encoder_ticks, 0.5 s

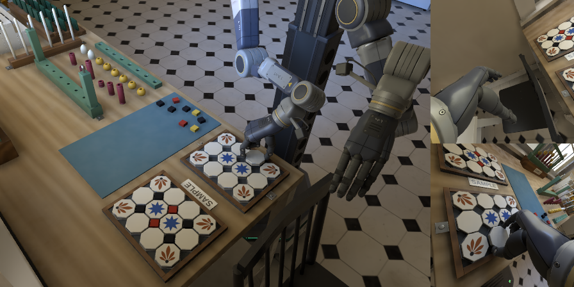R joints -64 40 -5 59 -33 -110 104, 359 155 31, 0 0 -100, 71 -70 0, 34, tips 16 14 125, 14 80 125, 7 45 63, -10 43 56, -22 42 51. L joints 73 45 -39 112 42 -104 4, 422 420 231, 0 0 -100, -98 -19 0, 96, tips 15 12 123, 21 -106 124, 4 -106 125, -13 -107 122, -28 -104 102. Torso joints 603. Base. Camera 952 539 741, -53 -49 -69, -71 71 4
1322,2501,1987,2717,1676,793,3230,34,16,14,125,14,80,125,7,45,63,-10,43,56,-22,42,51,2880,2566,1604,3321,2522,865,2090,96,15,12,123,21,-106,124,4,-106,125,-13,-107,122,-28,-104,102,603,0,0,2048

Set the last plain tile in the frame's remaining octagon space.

1321,2496,1989,2703,1678,808,3240,33,16,12,124,14,81,125,7,44,63,-10,43,56,-21,42,51,2881,2566,1604,3322,2522,865,2090,96,15,12,123,21,-106,124,4,-106,125,-13,-107,122,-28,-104,102,603,0,0,2048
